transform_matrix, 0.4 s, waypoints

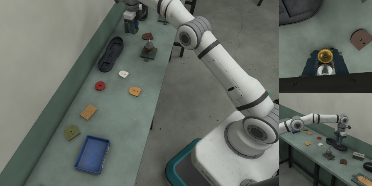R 787 31 123, -6 -3 -100, 43 -90 0, 28. Camera 105 509 736, 46 -33 -82, -60 -80 -1
matrix: 0.902 0.427 -0.056 0.787 0.426 -0.904 -0.031 0.031 -0.064 0.005 -0.998 0.123; gripper: 0.028

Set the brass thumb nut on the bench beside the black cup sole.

matrix: 0.975 0.222 -0.013 0.796 0.222 -0.975 -0.006 0.035 -0.014 0.004 -1.000 0.043; gripper: 0.020
